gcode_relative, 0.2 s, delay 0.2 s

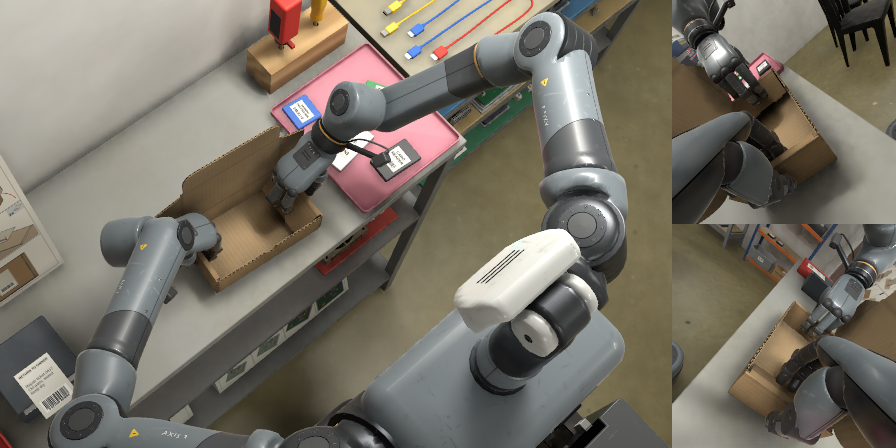R 493 -145 47, 0 0 -100, 9 100 0, 34, tips 17 25 124, 26 74 125, 6 76 125, -13 40 66. L 517 61 34, 0 1 -100, 6 100 1, 3, tips 16 -39 123, 25 -59 124, 6 -59 125, -14 -42 57. Camera 49 386 1544, 22 -33 -92, -66 -74 11

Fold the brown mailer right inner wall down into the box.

T1 G91 G1 X-0.2 Y-1.9 Z-2.2 A0.8 B-0.1 C-0.1 S27.8
T1 M100 (thumb) 0.0 1.6 0.0
T2 G91 G1 X0.0 Y0.0 Z0.0 A0.0 B0.0 C0.0 S0.0
